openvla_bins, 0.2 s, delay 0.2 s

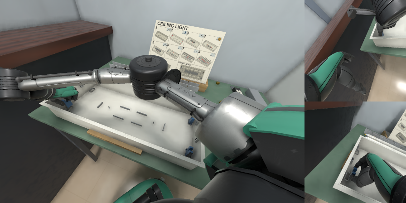R -389 -3 458, -38 57 73, 32 -66 68, 9, tips 15 31 124, 15 65 125, 7 45 63, -10 43 56, -22 42 51. L -468 101 238, -10 69 72, 52 65 -56, 96, tips 15 12 123, 21 -106 124, 4 -106 125, -13 -107 122, -28 -104 102. Base. Head -32 37. Camera 426, 10 -69 -72

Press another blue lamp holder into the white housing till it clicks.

125 130 129 128 128 128 0 128 128 128 128 128 128 128 128 128 128 128 128 128 128 128 128 128 128 128 128 128 255 128 128 128 128 128 128 128 128 128 128 128 128 128 128 128 128 128 128 128 128
